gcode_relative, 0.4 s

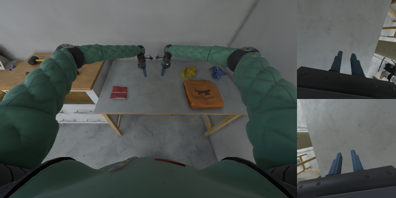R 888 -131 941, -37 21 -91, 93 5 -37, 25. L 876 28 941, -41 -21 -89, -91 0 42, 24. Base. Head 0 53. Camera 144 -2 1552, 60 0 -80, 0 -100 0

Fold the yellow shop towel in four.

T1 G91 G1 X26.1 Y-46.6 Z-1.9 A-5.7 B-8.5 C11.4 S27.8
T2 G91 G1 X-0.1 Y0.5 Z0.0
M100 (base) 0.0 0.4 0.0
